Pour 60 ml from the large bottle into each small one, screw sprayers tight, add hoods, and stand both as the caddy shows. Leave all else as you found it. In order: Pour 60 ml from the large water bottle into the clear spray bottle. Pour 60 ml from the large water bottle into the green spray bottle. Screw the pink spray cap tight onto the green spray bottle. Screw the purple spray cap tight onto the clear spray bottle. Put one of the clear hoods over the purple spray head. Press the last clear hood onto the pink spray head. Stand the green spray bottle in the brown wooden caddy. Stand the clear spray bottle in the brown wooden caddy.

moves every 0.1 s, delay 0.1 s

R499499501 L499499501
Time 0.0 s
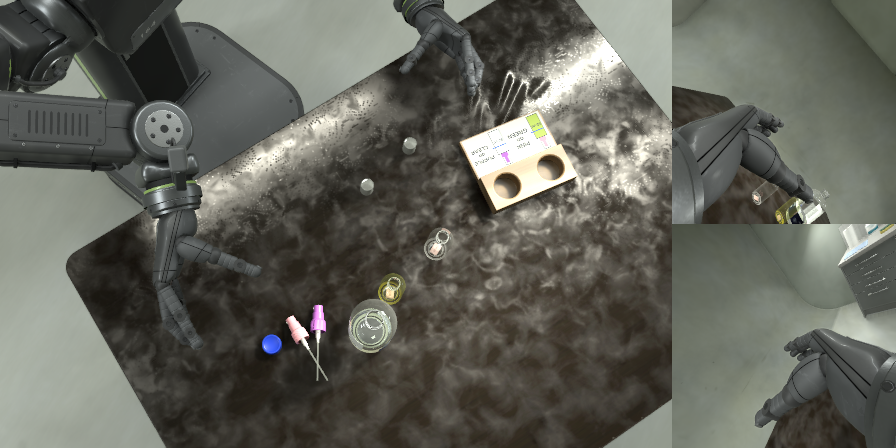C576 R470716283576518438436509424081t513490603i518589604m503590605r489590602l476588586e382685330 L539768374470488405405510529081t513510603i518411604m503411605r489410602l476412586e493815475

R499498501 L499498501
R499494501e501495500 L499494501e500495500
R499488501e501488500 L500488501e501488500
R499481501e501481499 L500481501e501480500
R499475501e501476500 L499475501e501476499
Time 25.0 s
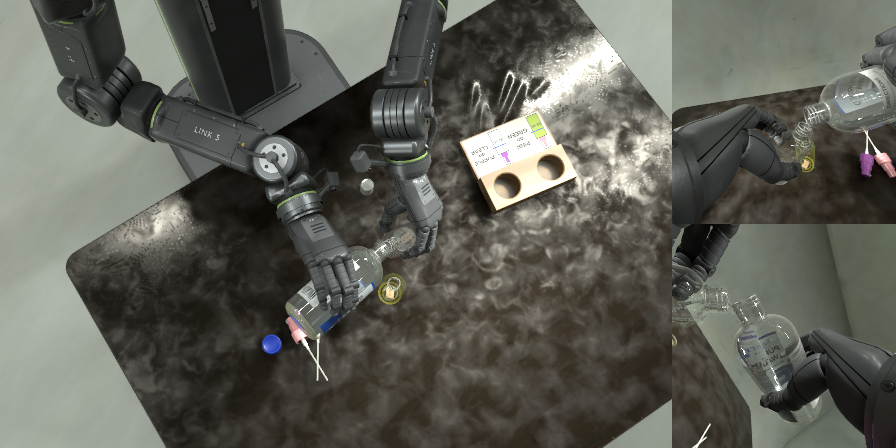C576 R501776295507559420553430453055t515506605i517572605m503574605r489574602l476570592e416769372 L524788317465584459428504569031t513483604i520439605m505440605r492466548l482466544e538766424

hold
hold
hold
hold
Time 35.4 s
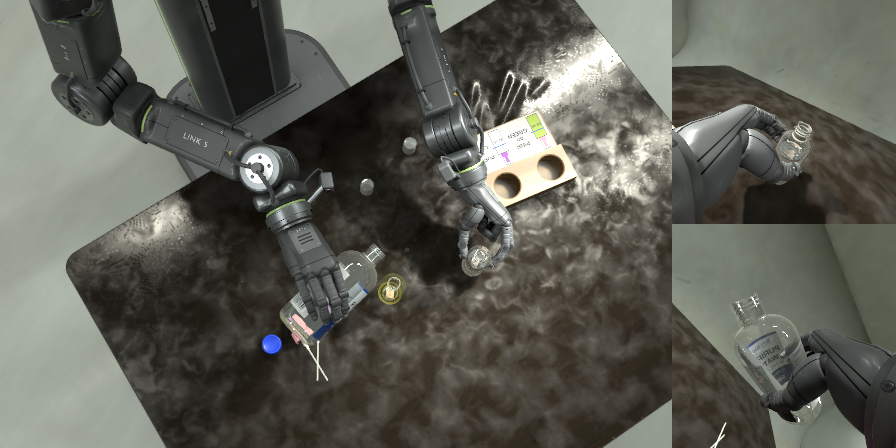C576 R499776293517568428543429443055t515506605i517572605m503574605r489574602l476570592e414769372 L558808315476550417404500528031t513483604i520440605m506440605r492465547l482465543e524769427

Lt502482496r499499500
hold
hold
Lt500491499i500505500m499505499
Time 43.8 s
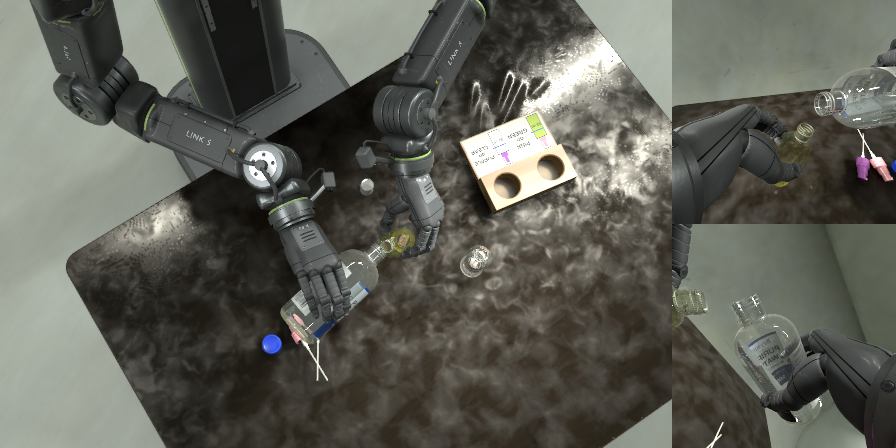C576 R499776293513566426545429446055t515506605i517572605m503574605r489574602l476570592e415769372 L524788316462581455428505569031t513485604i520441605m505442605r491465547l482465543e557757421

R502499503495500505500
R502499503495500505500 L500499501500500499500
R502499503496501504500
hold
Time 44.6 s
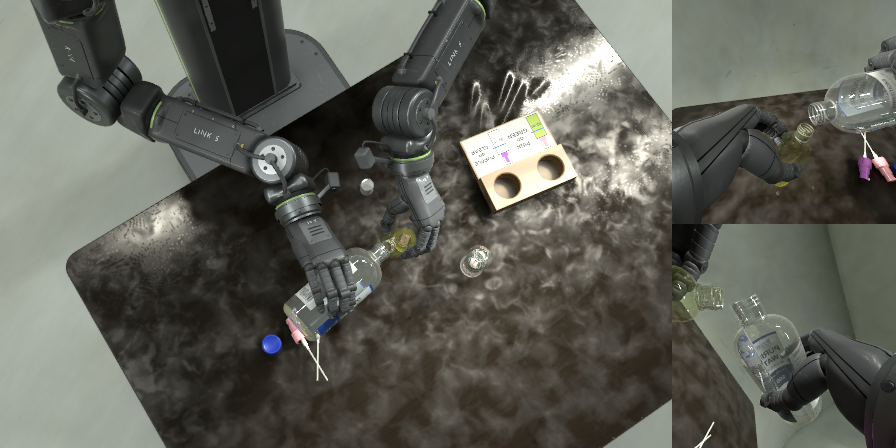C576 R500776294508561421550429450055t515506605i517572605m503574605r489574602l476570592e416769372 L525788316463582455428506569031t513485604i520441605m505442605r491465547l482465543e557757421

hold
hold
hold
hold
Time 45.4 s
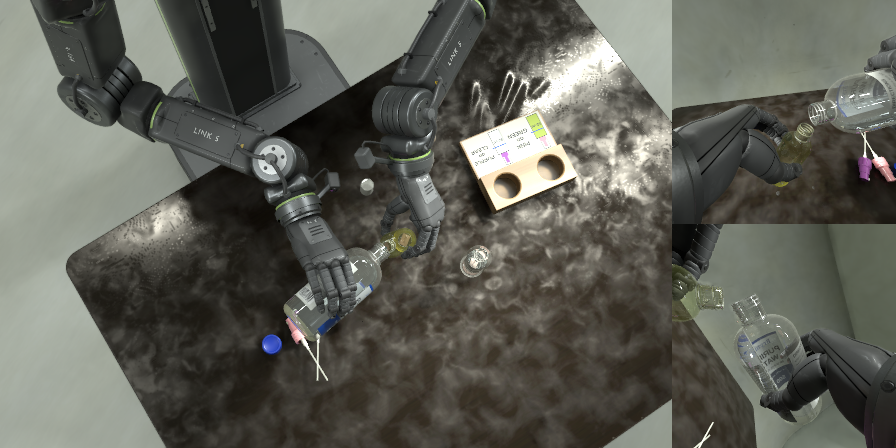C576 R500776294508561421550429450055t515506605i517572605m503574605r489574602l476570592e416769372 L525788316463582455428506569031t513485604i520441605m505442605r491465547l482465543e557757421

R500498503499501501500
R500497503498501502500
R501497503497500503500
R501497502497500503500
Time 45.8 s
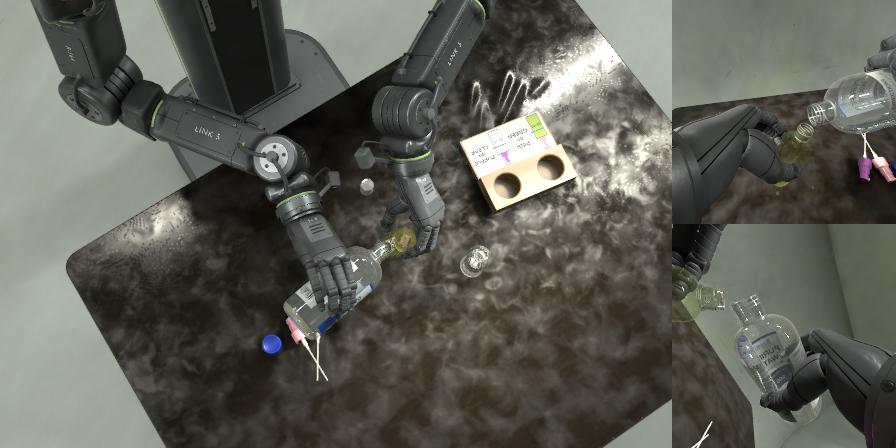C576 R500775295506560420551429451055t515506605i517572605m503574605r489574602l476570592e416769372 L525788316463582455428506569031t513485604i520441605m505442605r491465547l482465543e557757421

R501497502497500503500
R500497502497500503500
R500496502497500503500
R500496502497500503500
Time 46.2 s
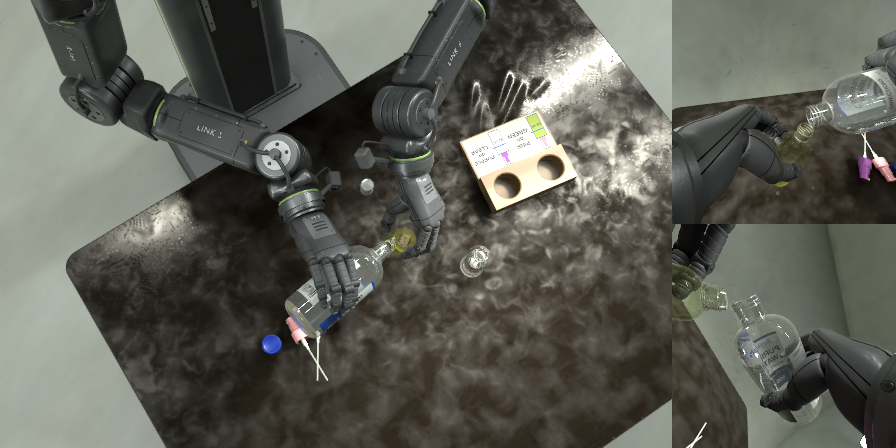C576 R501774295504557418554430454055t515506605i517572605m503574605r489574602l476570592e417769372 L525788316463582455428506569031t513485604i520441605m505442605r491465547l482465543e557757421

R500496501498500503500
R500496501498500503500
R500496501498500502500
R500497502498500502500
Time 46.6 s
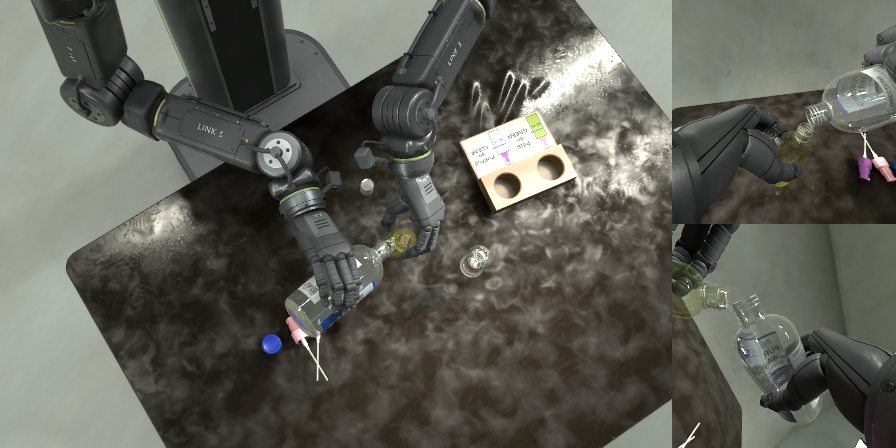C576 R501773295502555417556431455055t515506605i517572605m503574605r489574602l476570592e417769372 L525788316463582455428506569031t513485604i520441605m505442605r491465547l482465543e557757421

hold
R500498502499500501500
hold
hold
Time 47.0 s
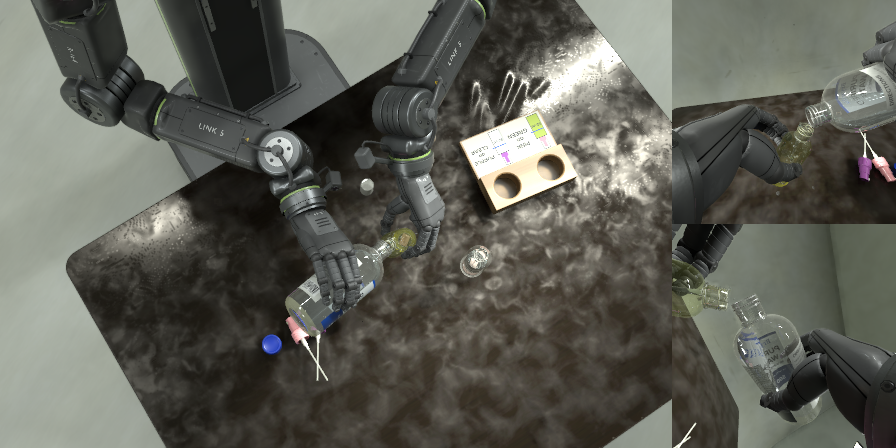C576 R501773295501554416557431456055t515506605i517572605m503574605r489574602l476570592e417769372 L525788316463582455428506569031t513485604i520441605m505442605r491465547l482465543e557757421

R500498501499500501500
hold
hold
R499499501499500500500
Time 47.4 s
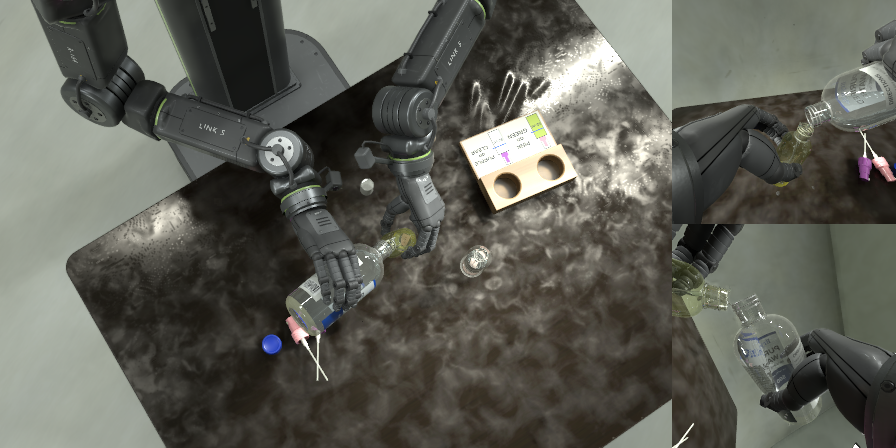C576 R501773295501553415558431457055t515506605i517572605m503574605r489574602l476570592e417769372 L525788316463582455428506569031t513485604i520441605m505442605r491465547l482465543e557757421

R499498501499500501500
hold
R500498501499500501500
hold
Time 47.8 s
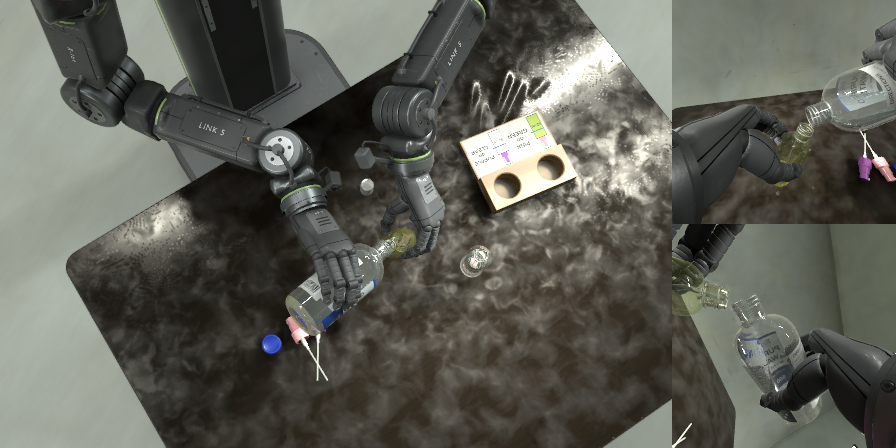C576 R501772295500553415559431457055t515506605i517572605m503574605r489574602l476570592e417769372 L525788316463582455428506569031t513485604i520441605m505442605r491465547l482465543e557757421

hold
R500498501499500501500
hold
R500498502
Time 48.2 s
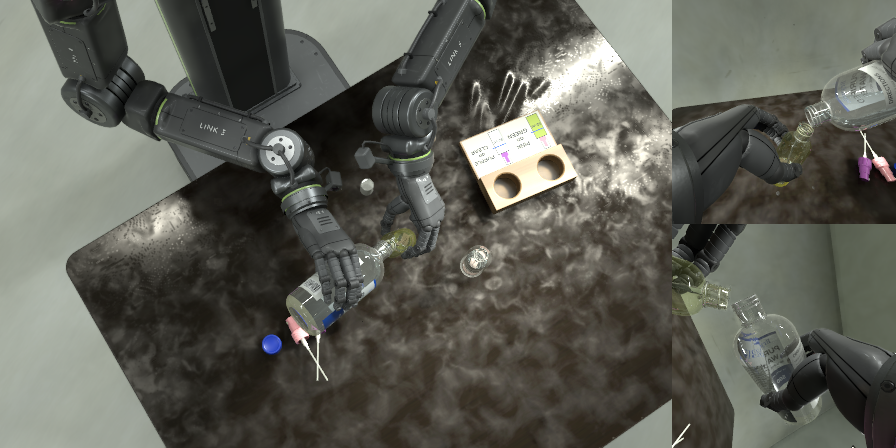C576 R501772295500552414559431458055t515506605i517572605m503574605r489574602l476570592e417769371 L525788316463582455428506569031t513485604i520441605m505442605r491465547l482465543e557757421

hold
R500498502499500501500
hold
hold
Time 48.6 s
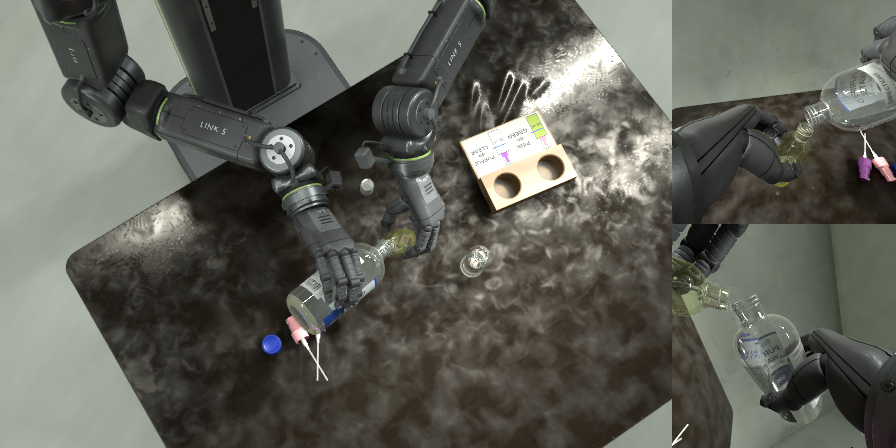C576 R501772295499551414560432459055t515506605i517572605m503574605r489574602l476570592e417769371 L525788316463582455428506569031t513485604i520441605m505442605r491465547l482465543e557757421

hold
hold
hold
hold
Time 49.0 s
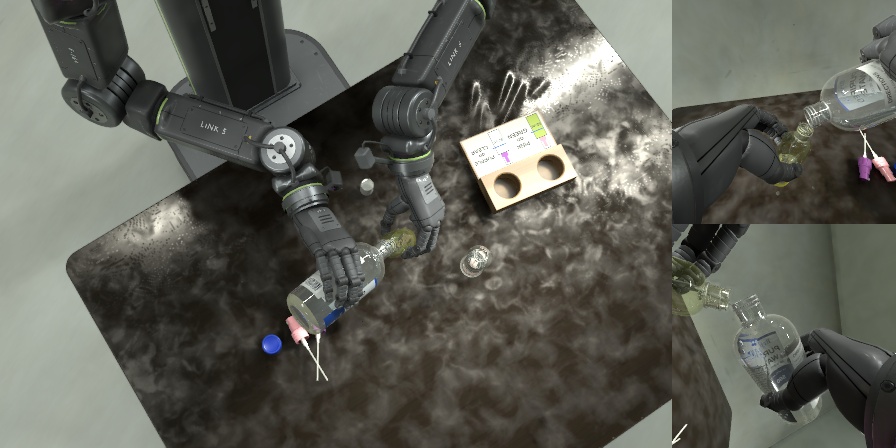C576 R501772295499551414560432459055t515506605i517572605m503574605r489574602l476570592e417769371 L525788316463582455428506569031t513485604i520441605m505442605r491465547l482465543e557757421

hold
hold
hold
hold
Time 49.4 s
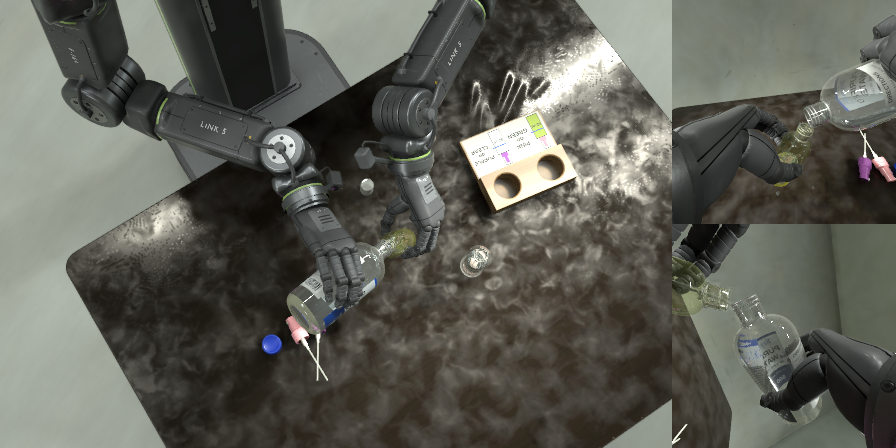C576 R501772295499551414560432459055t515506605i517572605m503574605r489574602l476570592e417769371 L525788316463582455428506569031t513485604i520441605m505442605r491465547l482465543e557757421

hold
hold
hold
hold
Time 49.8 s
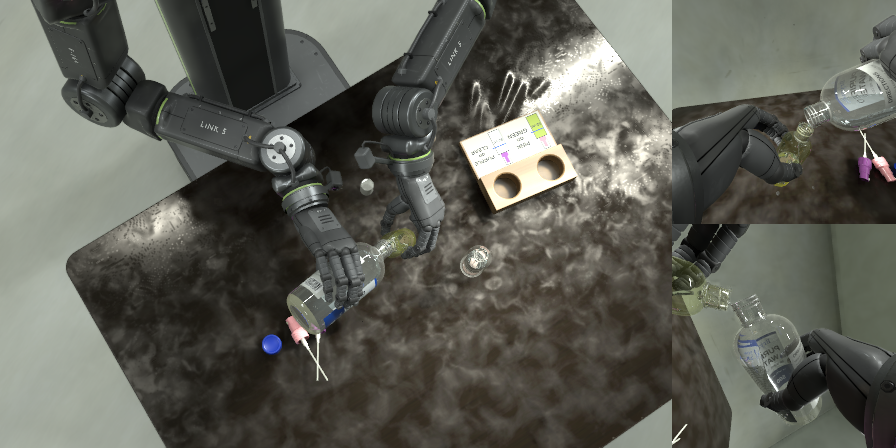C576 R501772295499551414560432459055t515506605i517572605m503574605r489574602l476570592e417769371 L525788316463582455428506569031t513485604i520441605m505442605r491465547l482465543e557757421

hold
hold
hold
hold
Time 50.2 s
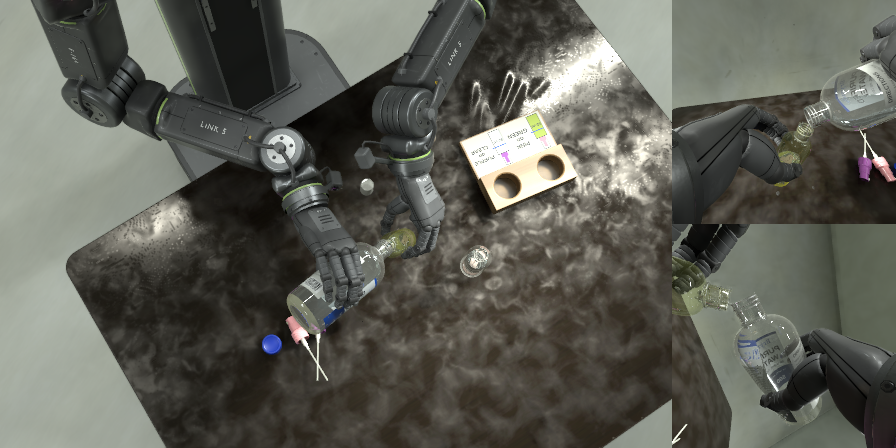C576 R501772295499551414560432459055t515506605i517572605m503574605r489574602l476570592e417769371 L525788316463582455428506569031t513485604i520441605m505442605r491465547l482465543e557757421

R500496502497500502500
R501493503495500505500
hold
R501496502
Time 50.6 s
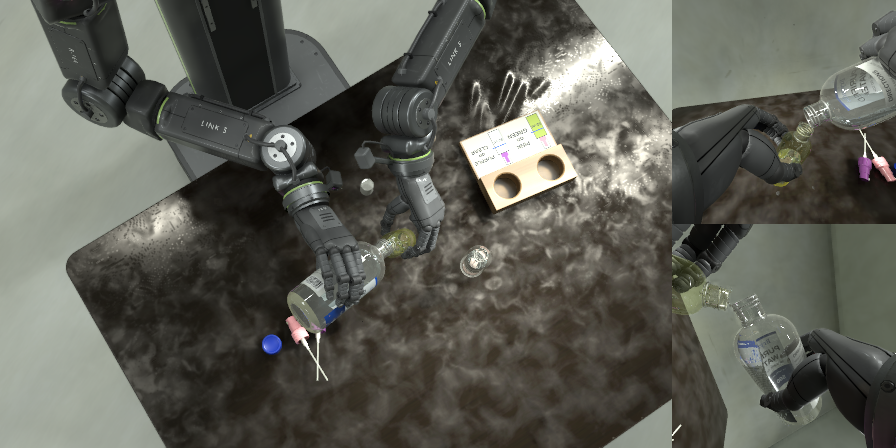C576 R502770296497548412563432461055t515506605i517572605m503574605r489574602l476570592e418769371 L525788316463582455428506569031t513485604i520441605m505442605r491465547l482465543e557757421

R500498501499500501500
hold
hold
hold
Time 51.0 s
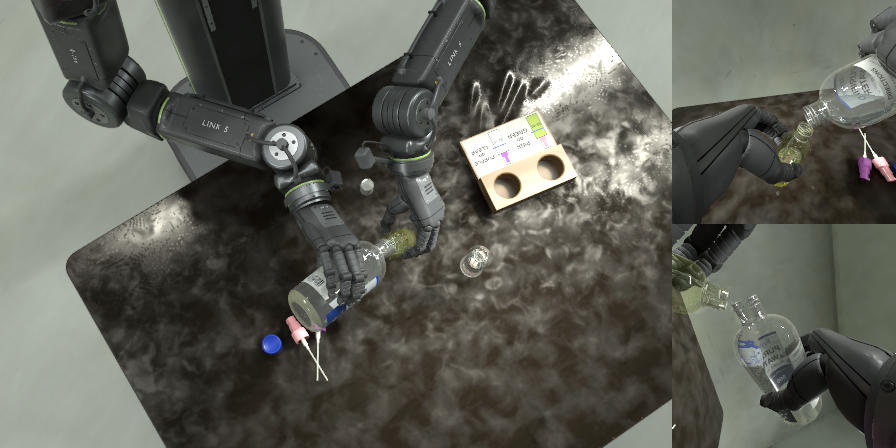C576 R502770296497547412563433462055t515506605i517572605m503574605r489574602l476570592e418769371 L525788316463582455428506569031t513485604i520441605m505442605r491465547l482465543e557757421

hold
hold
Lt501481496i499510498m500510497r500499499
hold
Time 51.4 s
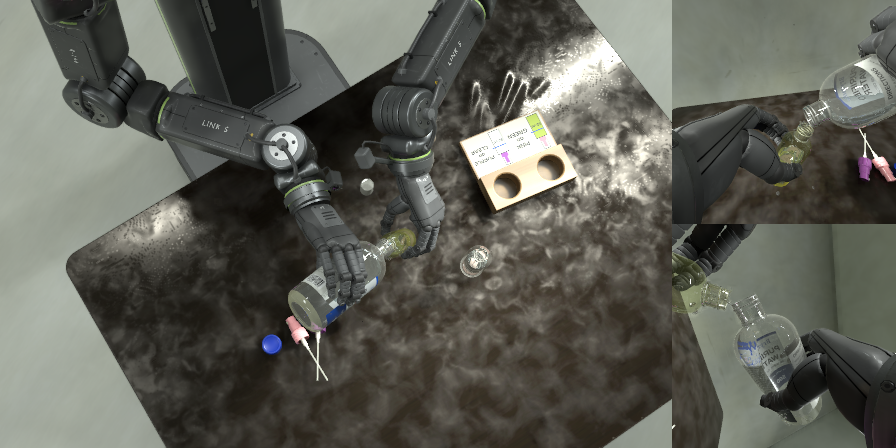C576 R502770296497547412564433462055t515506605i517572605m503574605r489574602l476570592e418769371 L525788316463582455428506569031t513485604i520441605m505442605r491464547l482465543e557757421

hold
hold
hold
hold
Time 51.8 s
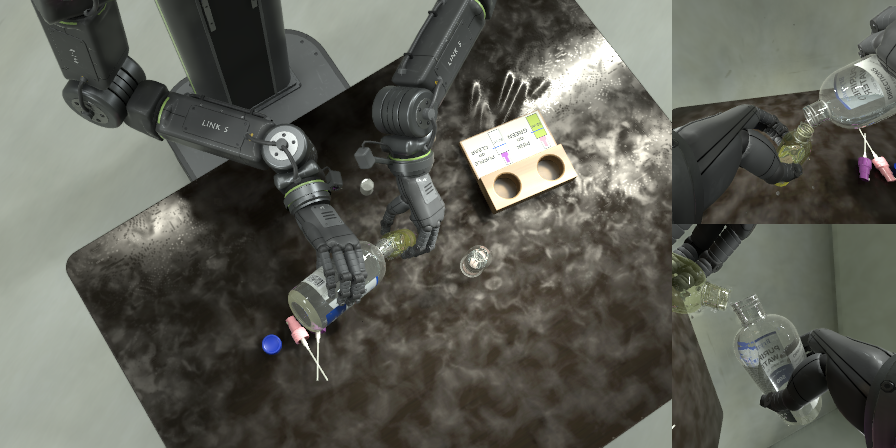C576 R502770296497547412563433462055t515506605i517572605m503574605r489574602l476570592e418769371 L525788316463582455428506569031t513485604i520441605m506442606r491464547l482465543e557757421

hold
hold
hold
hold
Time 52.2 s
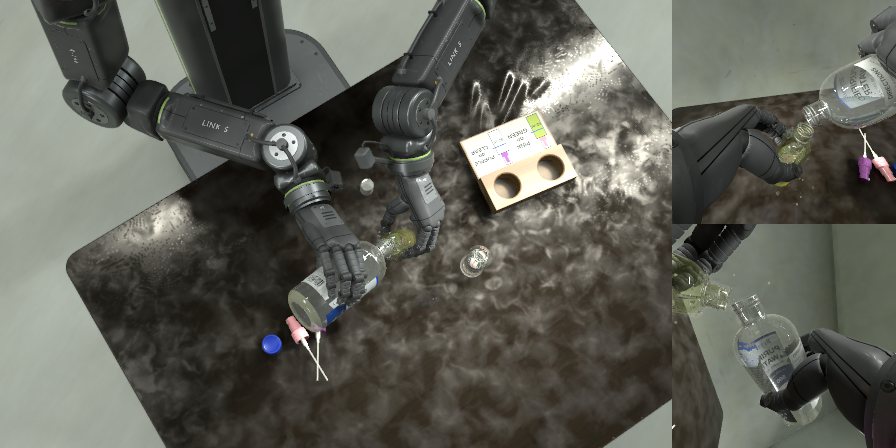C576 R502770296497547412563433462055t515506605i517572605m503574605r489574602l476570592e418769371 L525788316463582455428506569031t512485604i520441605m506442606r491464547l482465543e557757421

R499502500502500498500
R498504500504500496500
R497506499506500493500
R497506499507500492500
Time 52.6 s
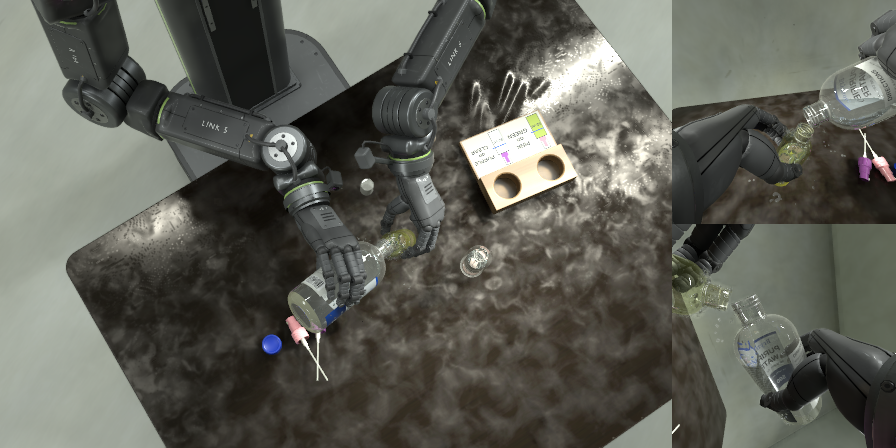C576 R501771296498550413561432460055t515506605i517572605m503574605r489574602l476570592e417769372 L525788316463582455428506569031t512485604i520441605m506442606r491464547l482465543e557757421

R497506499506500493500
R498506499505500494500
hold
R499502500502500498500
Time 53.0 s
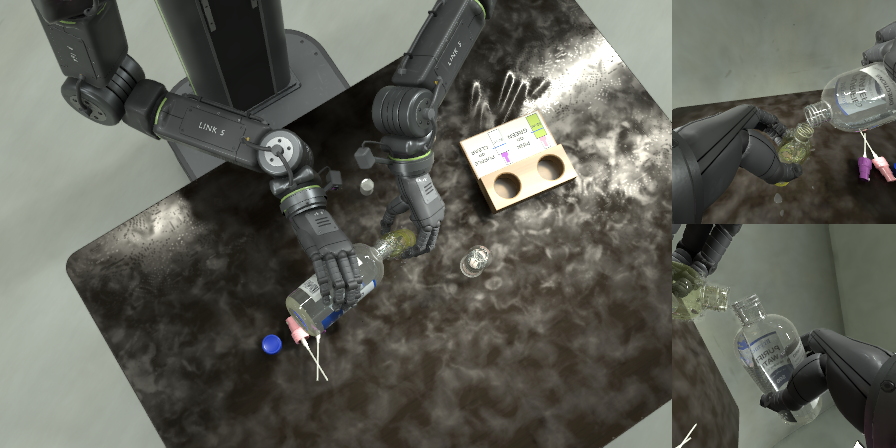C576 R501773295502555417556430455055t515506605i517572605m503574605r489574602l476570592e417769372 L525788316463582455428506569031t512485604i520441605m506442606r491464547l482465543e557757421

hold
R499499501
hold
hold
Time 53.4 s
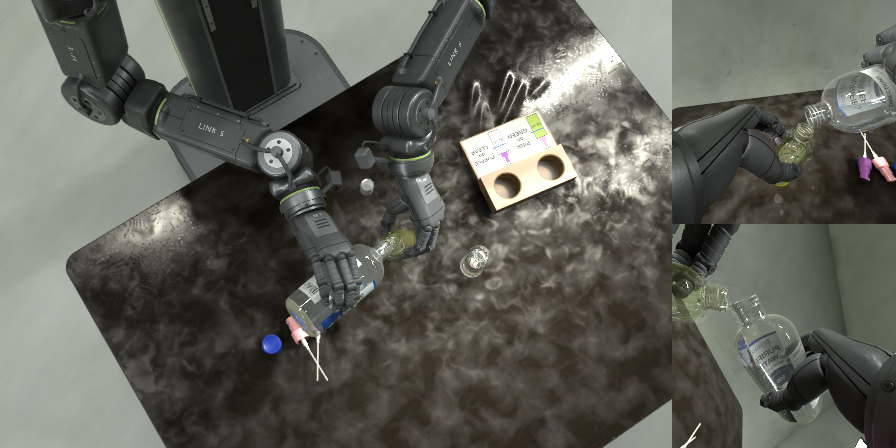C576 R501774295503556417556430455055t515506605i517572605m503574605r489574602l476570592e417769372 L525788316463582455428506569031t512485604i520441605m506442606r491464547l482465543e557757421

hold
hold
hold
hold
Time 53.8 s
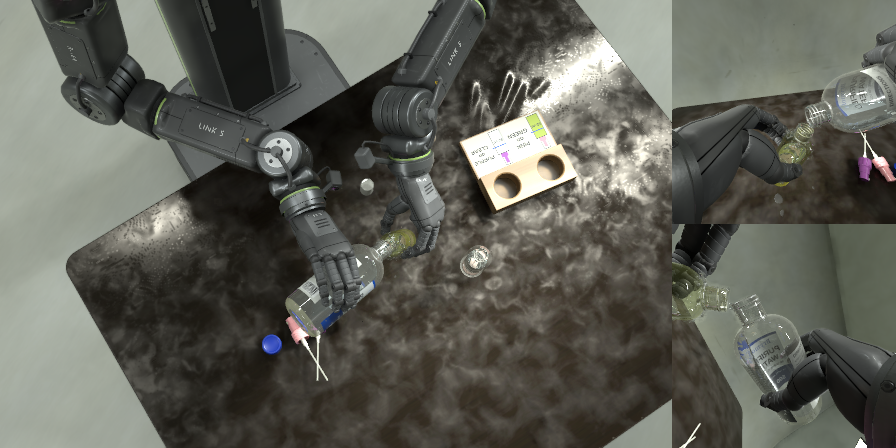C576 R501774295503556417556430455055t515506605i517572605m503574605r489574602l476570592e417769372 L525788316463582455428506569031t512485604i520441605m506442606r491464547l482465543e557757421

hold
hold
hold
hold
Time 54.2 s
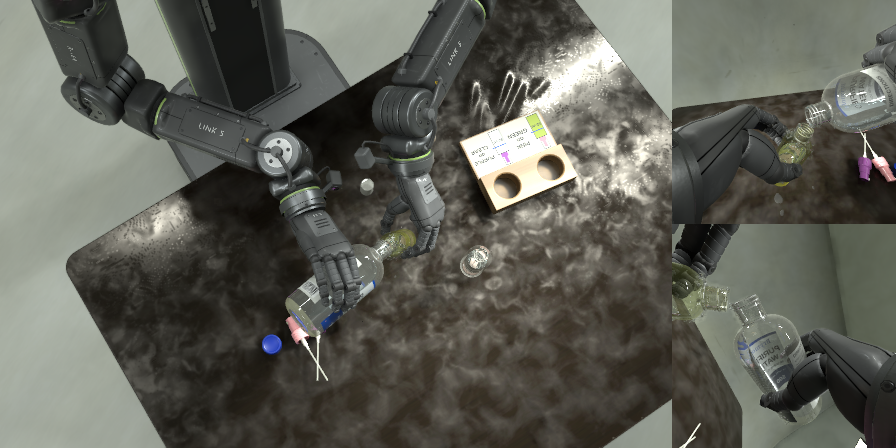C576 R501774295503556417556430455055t515506605i517572605m503574605r489574602l476570592e417769372 L525788316463582455428506569031t512485604i520441605m506442606r491464547l482465543e557757421

hold
hold
hold
hold
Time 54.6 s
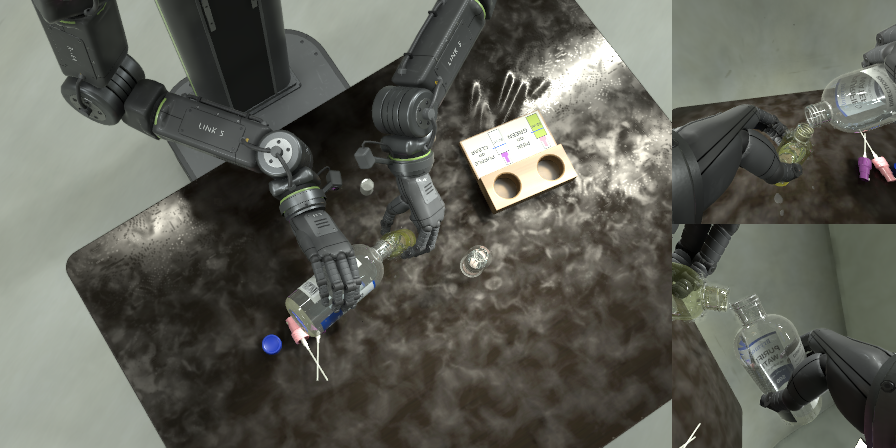C576 R501774295503556417556430455055t515506605i517572605m503574605r489574602l476570592e417769372 L525788316463582455428506569031t512485604i520441605m506442606r491464547l482465543e557757421

hold
hold
hold
hold
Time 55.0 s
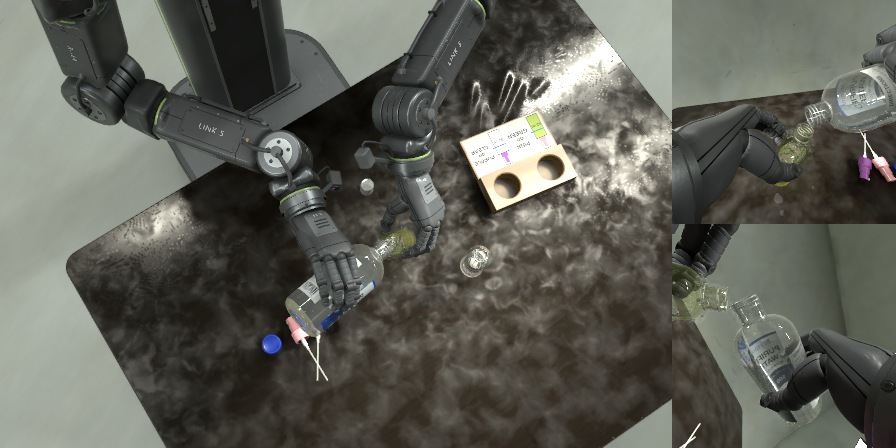C576 R501774295503556417556430455055t515506605i517572605m503574605r489574602l476570592e417769372 L525788316463582455428506569031t512485604i520441605m506442606r491464547l482465543e557757421

hold
hold
hold
hold
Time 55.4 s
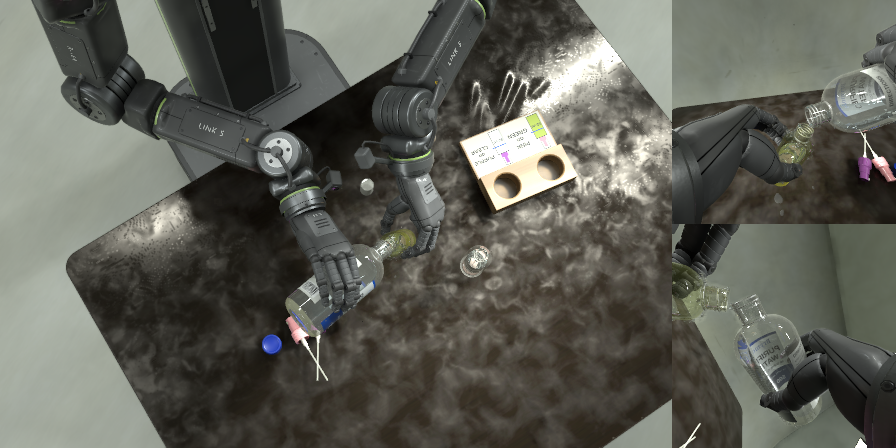C576 R501774295503556417556430455055t515506605i517572605m503574605r489574602l476570592e417769372 L525788316463582455428506569031t512485604i520441605m506442606r491464547l482465543e557757421

hold
hold
hold
R498501500502500497500 L501502502501500500500
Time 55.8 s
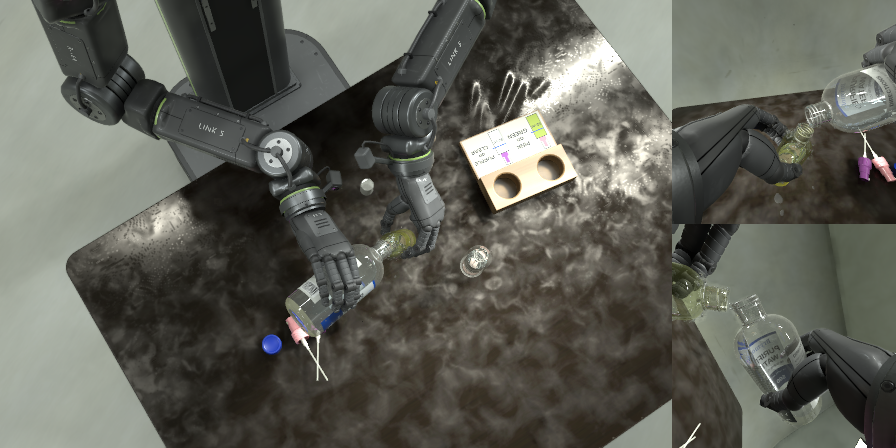C576 R501774295503556417556430455055t515506605i517572605m503574605r489574602l476570592e417769372 L525788316463582455428506569031t512485604i520441605m506442606r491464547l482465543e557757421

R497503499505500494500 L502504503
R496505497509500490500 L503507504502499500500
R495507496512500487500 L501507504501499501500
R496508496515499485500e495499497 L496507502500500503500
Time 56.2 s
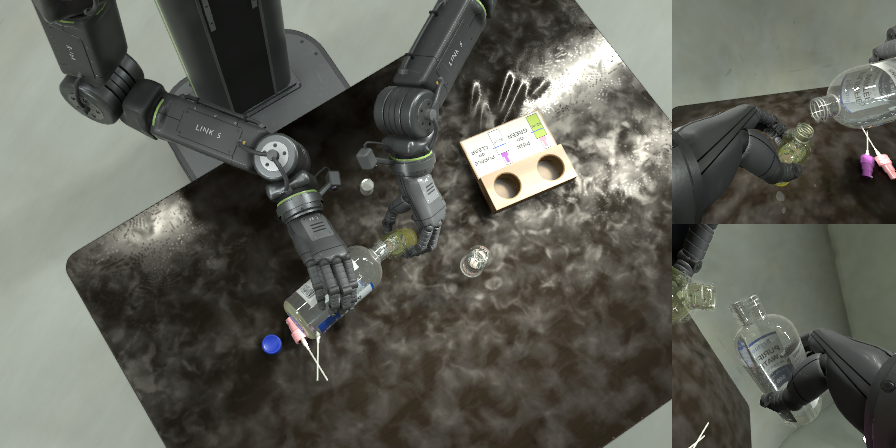C576 R500776294508562422549429449055t515506605i517572605m503574605r489574602l476570592e416769373 L525790317463582456428504569031t512485604i520441605m506442606r491464547l482465543e557757422

R497509495516499484500 L489505499498501505500
R501509495517498484500 L484503496496502506500
R504509494518497485500 L481502495495502506500
R507508494519495486500 L481502494494502507500
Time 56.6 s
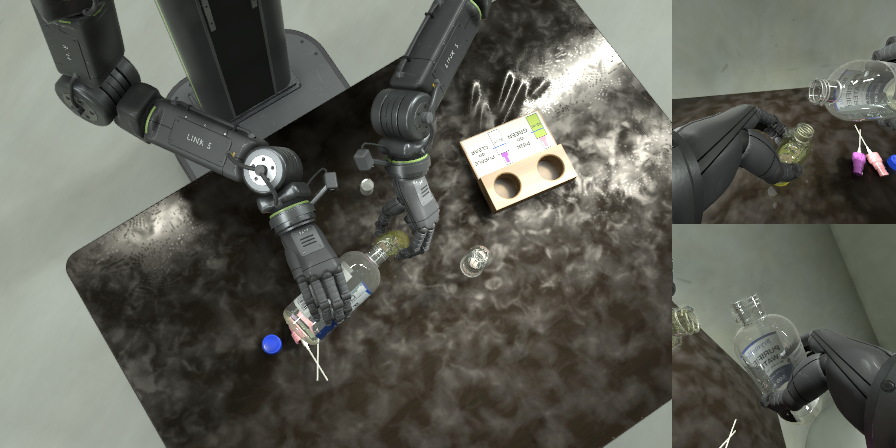C576 R501779293522573435537433436055t515506605i517572605m503574605r489574602l476570592e415769371 L521792316458578454429502570031t512485604i520441605m506442606r491464547l482465543e554759422

R509508494519495486500 L480502494494502507500
R509509494519495486500 L480502494494502507500e490505498
R510509494518495486500 L480502494494502507500e490505497
R509510494518495486500 L480501493494502507500e489505497
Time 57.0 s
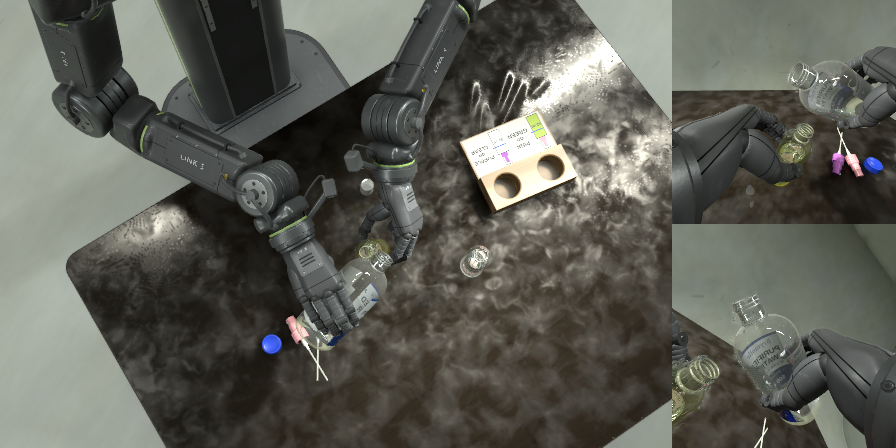C576 R505783291540581456531444423055t515506605i517572605m503574605r489574602l476570592e415768366 L513792313450570450430501572031t512485604i520441605m506442606r491464547l482465543e550761421

R510510494518494486500 L480503494494502507500e487506497
R509511495519494486500 L480503494494502507500
R509511495519494486500 L480504495494502507500
R508512495519495486500 L480505496494502507500
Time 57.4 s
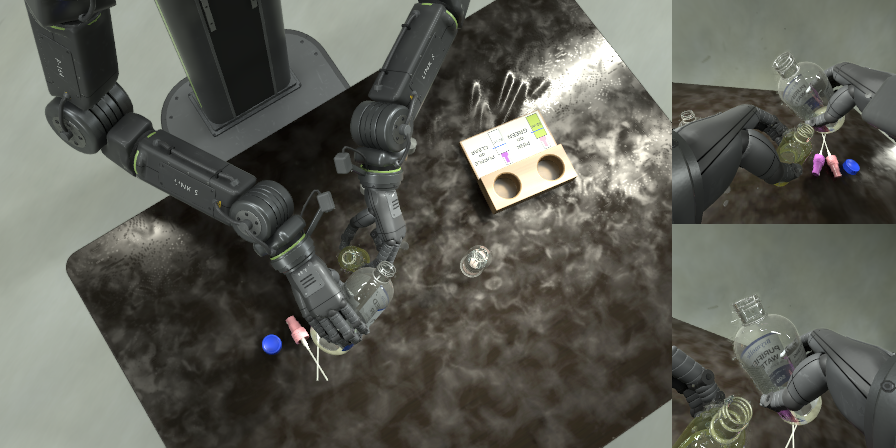C576 R509787289555580477528456414055t515506605i517572605m503574605r489574602l476570592e413766359 L507793311443563447432500573031t512485604i520441605m506442606r491464547l482465543e546763421

R508512495519495486500 L480506497494502507500
R507513495518495487500 L481507498495502507500
R507513495518495487500 L481507498495502507500
R507514494518495487500 L481508499495502507500
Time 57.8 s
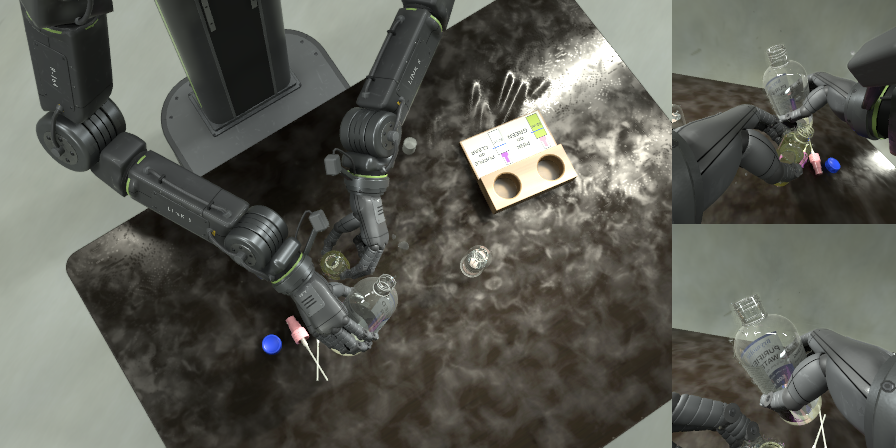C576 R512791288567574495527469409055t515506605i517572605m503574605r489574602l476570592e412763351 L501795310438555445434499575031t512485604i520441605m506442606r491464547l482465543e540765421

R508514495519495486500 L482508499494502506500
R508514495519495486500 L485507500495501505500
R508514496519495486500 L489505501497501504500
R508514496519495486500 L493503501
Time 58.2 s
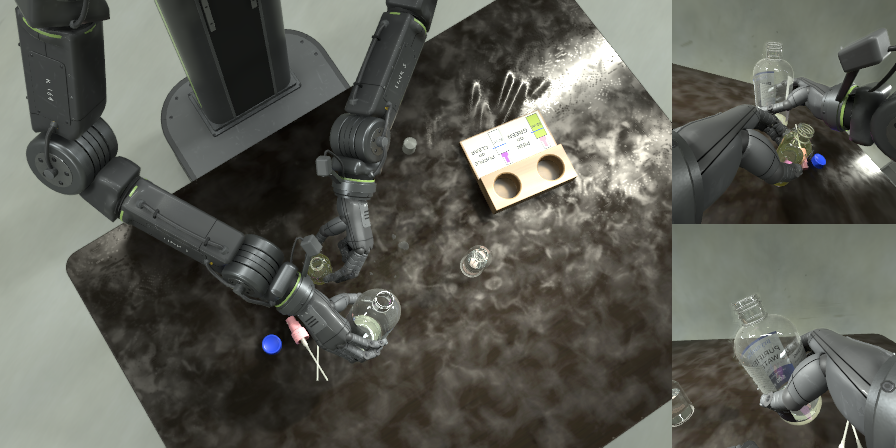C576 R516797287579559516530487405055t515506605i517572605m503574605r489574602l476570592e411757340 L495798309433548443435499576031t512485604i520442605m506442606r491464547l482465543e534767422

R507515495518495487500 L497501501499500501500
R504516494514497490500
R501518494510498494500
R500516497
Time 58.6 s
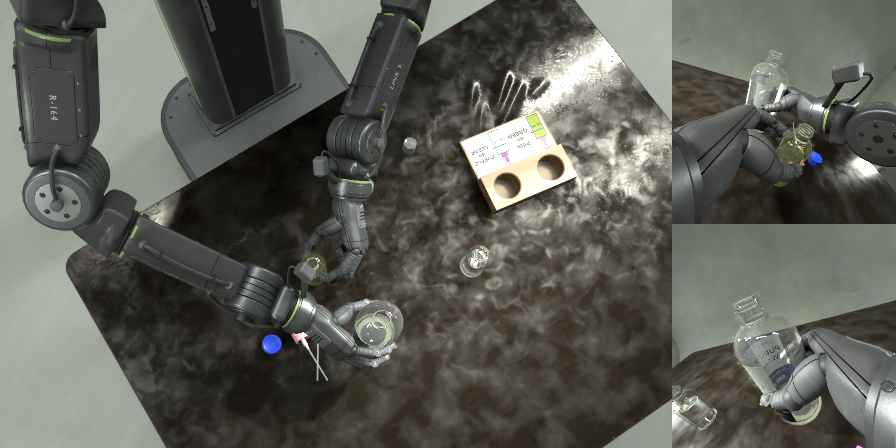C576 R517802285585546528532498405055t515506605i517572605m503574605r489574602l476570592e415747326 L494798309433547443435499576031t512485604i520442605m506442606r491464547l482465543e533767422

R500514500
R500510501
R500507502
hold
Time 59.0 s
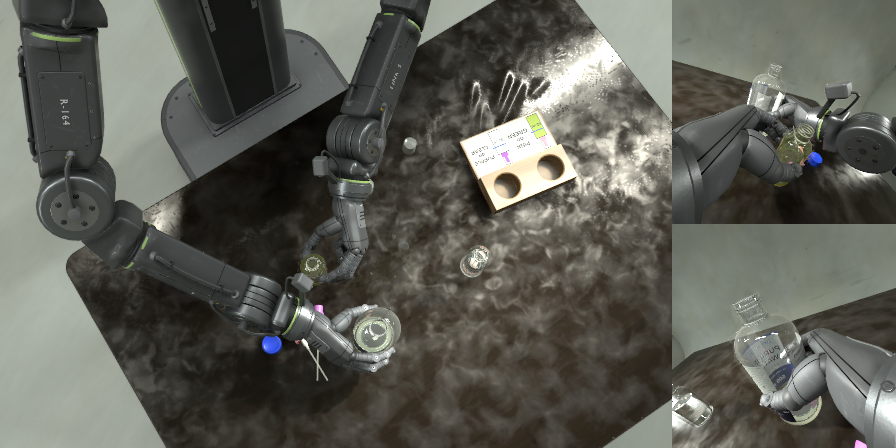C576 R517805285585545529533499405055t515506605i518572605m503574605r489574602l476570592e419745324 L494798309433547443435499576031t512485604i520442605m506442606r491464547l482465543e533767422

hold
hold
R500501501500500500500t500526496i499486499m500492499
Rt500509500i500495500m500497500r500499500
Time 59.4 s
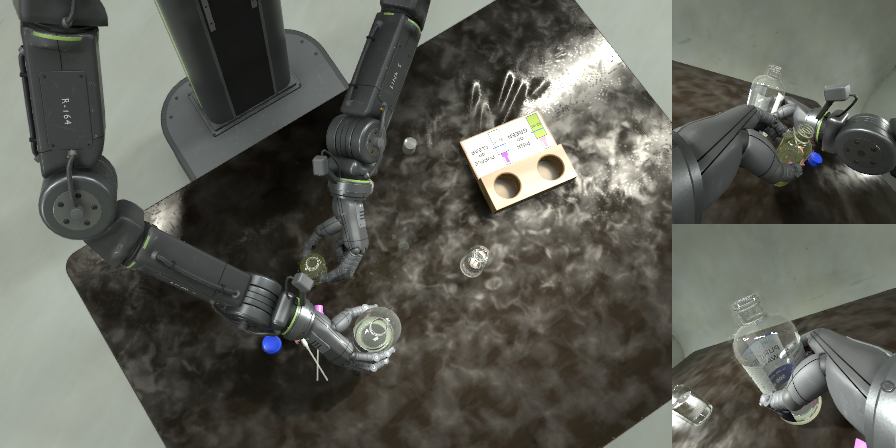C576 R517806285585545529533499405055t516506605i518572605m504574605r489574602l476570592e419745324 L494798309433547443435499576031t512485604i520442605m506442606r491464547l482465543e533767422

R500501502t500499500i500501500m500501500r500501500l500501500
Rt499499500i500501500r500502500
Rt499499500i500502500m500502500r500503500
Rt499500500i500502500m500502500r500503500l500501500
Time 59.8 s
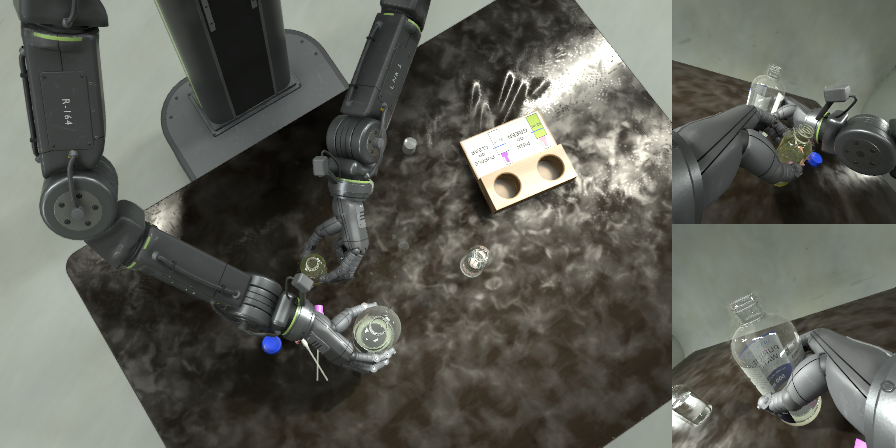C576 R517806285585545529533499405061t516502604i518574605m504576605r489576602l476571592e419746324 L494798309433547443435499576031t512485604i520442605m506442606r491464547l482465543e533767422

Rt499496500i499505500m500506500r500505500l500505500
Rt498490499i499511500m500511500r500510500l499511497
Rt497485497m500512500r500509500l500513495
Rt498490498i500508499r500507500l500511495
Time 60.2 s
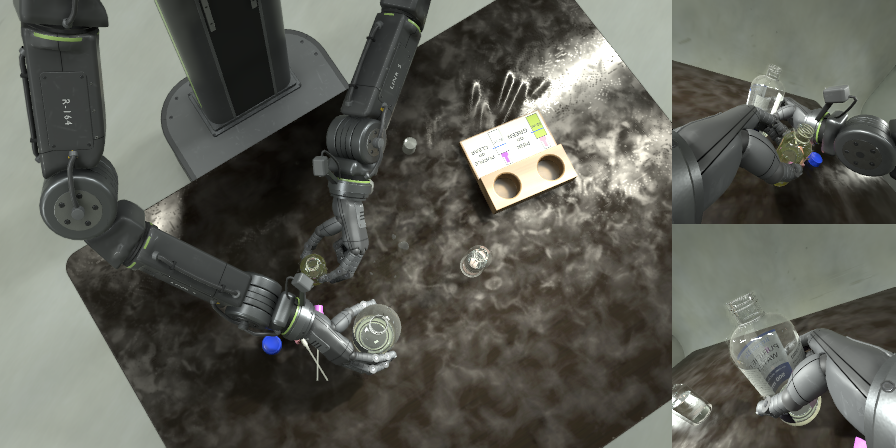C576 R517806285585545529533499405080t514493604i517585605m504586605r489585602l476581589e419746324 L494798309433547443435499576031t512485604i520442605m506442606r491464547l482465543e533767422

Rt499496500i500504499r500505500
hold
Rl500501499
hold
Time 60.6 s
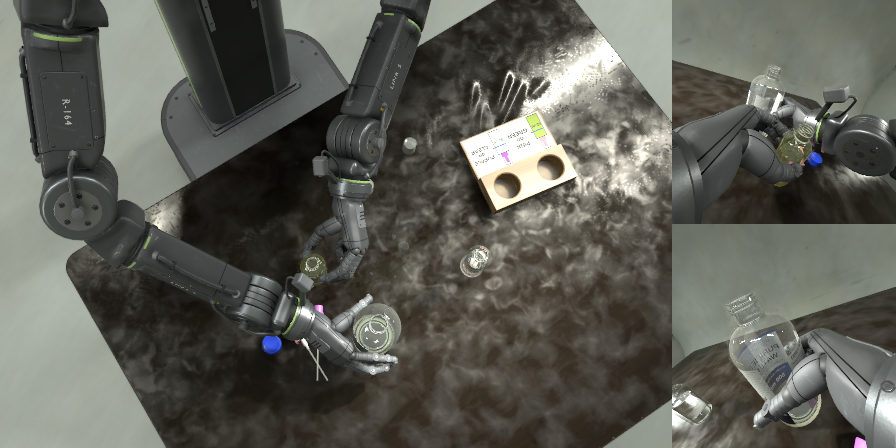C576 R517806285585545529533499405081t513489603i517589604m504590605r489590602l476587586e419746324 L494798309433547443435499576031t512485604i520442605m506442606r491464547l482465543e533767422

hold
Lt502480495i499510497m499511496
R500499501
R496499500
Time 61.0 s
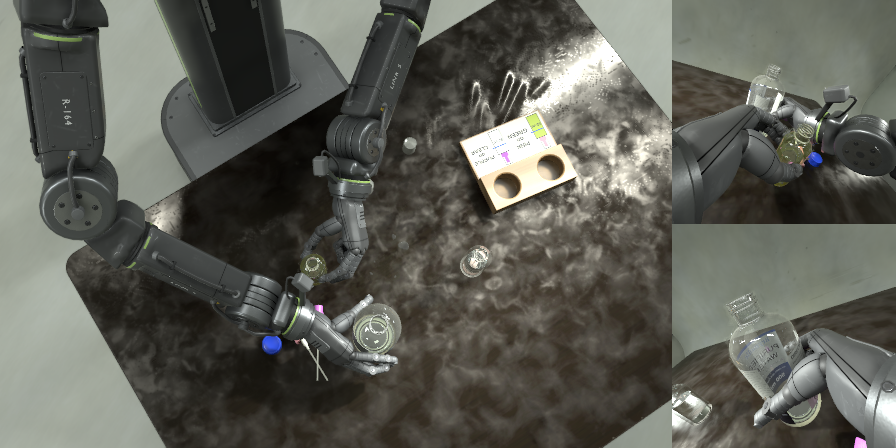C576 R517806285585545529533499405081t513489603i517589604m504590605r489590602l477585587e419746324 L494798309433547443435499576030t512485604i520442605m505442605r491464547l482465543e533767422

R491498498
R485497496t499500500
R479496494
R470494491
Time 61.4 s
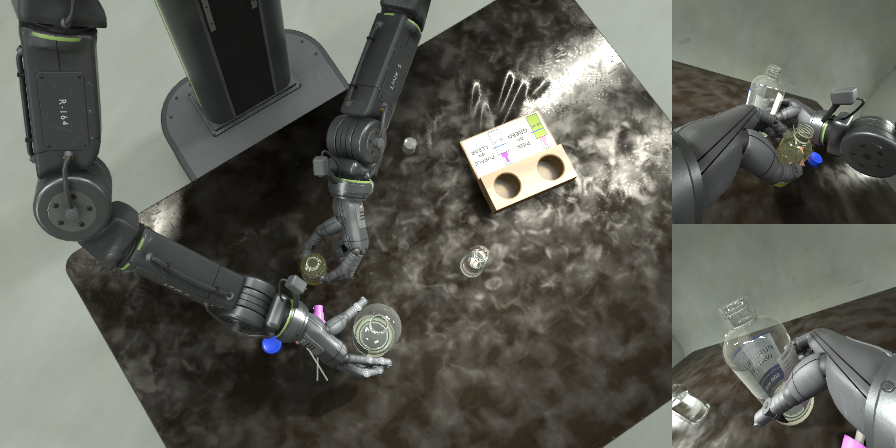C576 R513806284585545529533499405081t513489603i517589604m504590605r489590602l477585587e416744323 L494798309433547443435499576030t512485604i520442605m505443605r491464547l482465543e533767422

R463490488
R462483488
R466478489
R478481494
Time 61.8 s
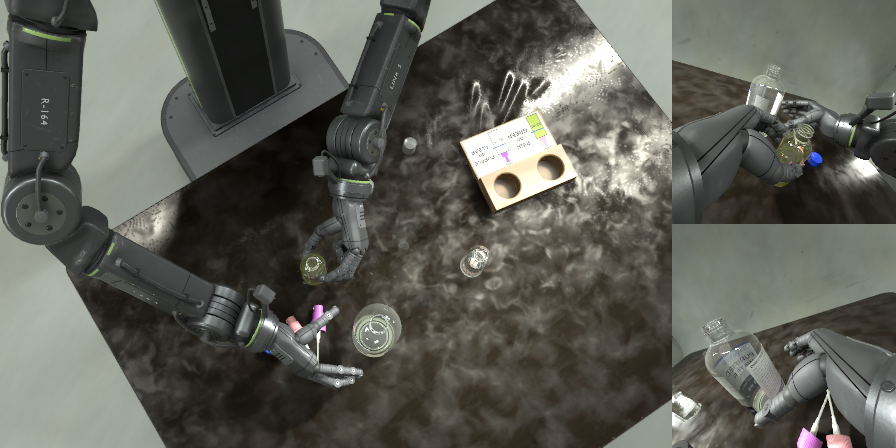C576 R500800279585545528532499405081t512489603i517589604m504590605r489590602l477586587e407738321 L494798309433547443435499576030t512485604i520442605m505443605r491464547l482465543e533767422

hold
R497495500
hold
hold
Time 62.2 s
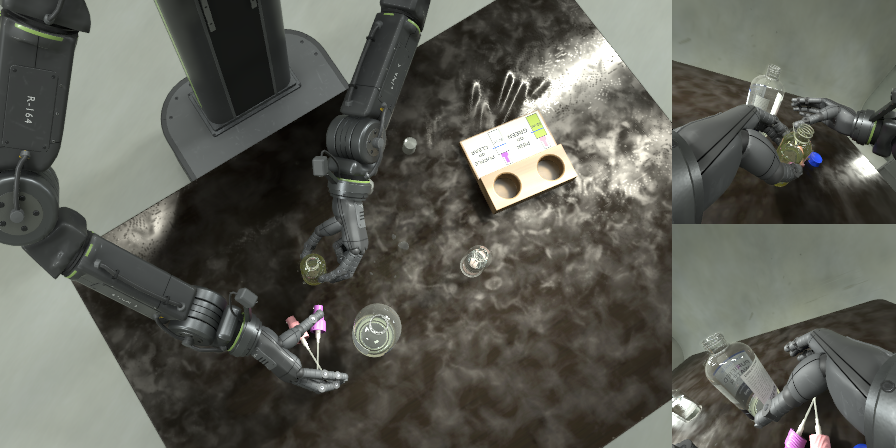C576 R498798279585545529533499405081t512489603i517589604m504590605r489590602l477586587e404736320 L494798309433547443435499576030t512485604i520442605m505443605r491464547l482465543e533767422

hold
hold
hold
R501499502
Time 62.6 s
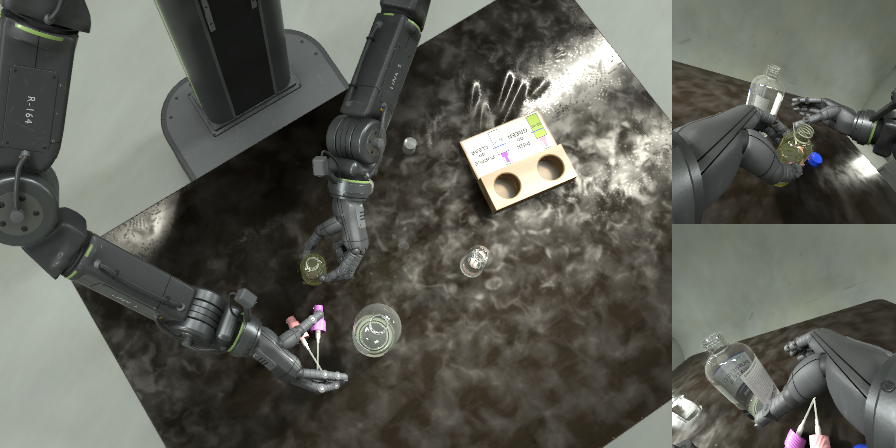C576 R498798279585545529533499405081t512489603i517589604m504590605r489590602l477586587e404736320 L494798309433547443435499576030t512485604i520442605m505443605r491464547l482465543e533767422

hold
hold
R501499502
hold
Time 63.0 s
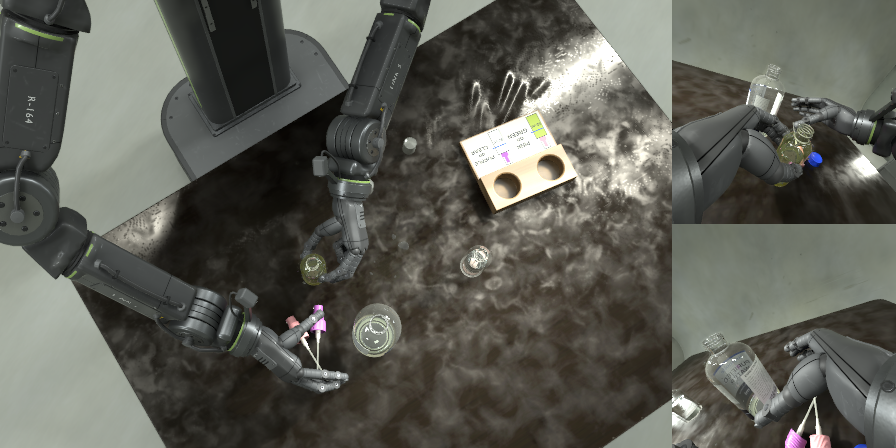C576 R499799279585545529533499405081t512489603i517589604m504590605r489590602l477586587e404736320 L494798309433547443435499576030t512485604i520442605m505443605r491464547l482465543e533767422

hold
hold
Ri501500500r500493501l500501499
Ri502500500m501500500r500467497l501485505
